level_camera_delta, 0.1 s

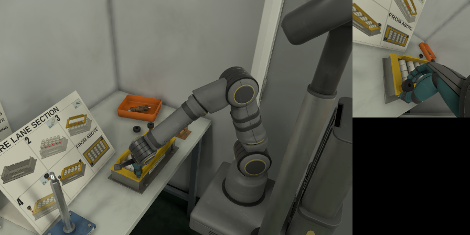R -114 728 701, 0 100 0, -22 0 97, 35, tips 13 15 105, 20 63 105, 6 63 105. Base. Camera 1582, 2 58 82, 100 -3 0

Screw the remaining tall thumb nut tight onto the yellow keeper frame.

R501499500500432500501t500499500i500501500m500501500 B500500500
